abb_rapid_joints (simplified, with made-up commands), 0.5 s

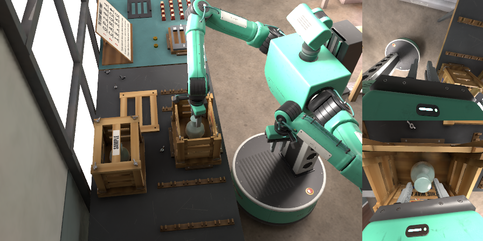R joints 119 18 -115 99 -65 72 75, 556 -29 168, 2 -1 -100, -8 -100 1, 58. L joints 131 71 -100 135 120 -101 -39, 354 299 271, 1 0 -100, 96 -26 1, 24. Torso joints 542. Base. Camera 980 956 1472, -21 -60 -77, -93 36 -2
T_ROB_R: MoveAbsJ [119.1,18.0,-115.4,98.6,-64.9,72.3,74.8], v10, fine, tool0;
T_ROB_R: g_MoveTo 57.7;
T_ROB_L: MoveAbsJ [131.5,70.8,-99.7,135.1,119.9,-100.8,-39.3], v10, fine, tool0;
T_ROB_L: g_MoveTo 23.8;
Set_torso [542.3];
Set_base [0.0,0.0,0.0];

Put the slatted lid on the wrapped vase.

T_ROB_R: MoveAbsJ [120.2,23.9,-112.3,92.1,-63.3,80.4,49.1], v200, fine, tool0;
T_ROB_R: g_MoveTo 60.7;
T_ROB_L: MoveAbsJ [131.5,70.7,-99.6,134.9,120.0,-100.9,-39.4], v10, fine, tool0;
Set_base [-0.1,0.1,0.0];
